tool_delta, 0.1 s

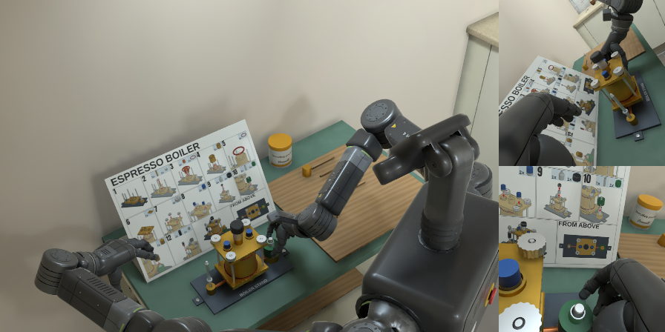R -10 1215 1061, -42 91 -7, -15 0 99, 32, tips 15 14 125, 15 79 126, 7 43 73, -10 41 63, -21 40 56. L -318 1073 857, 19 96 21, -61 28 -74, 96, tips 15 12 123, 21 -106 124, 4 -106 125, -13 -107 122, -28 -104 102. Base. Camera 1281, -4 66 75, 100 6 0

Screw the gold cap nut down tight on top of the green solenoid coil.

R510500479500500500501t500500500i500500500m500500502r500500502l500500502 L500500500 B500500500
